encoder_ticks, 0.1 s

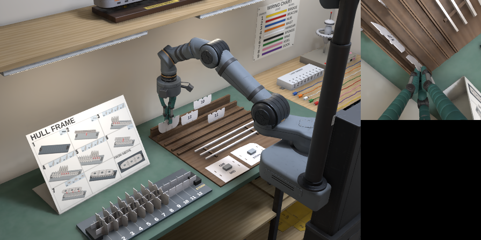R joints -29 21 53 64 -20 73 -102, 669 147 96, 1 0 -100, -100 -1 -1, 6. Torso joints 809. Base. Camera -621 1197 1125, 64 -56 -53, -65 -76 1
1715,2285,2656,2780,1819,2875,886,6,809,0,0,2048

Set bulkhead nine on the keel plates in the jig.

1677,2330,2585,2899,1838,2816,893,0,809,0,0,2048
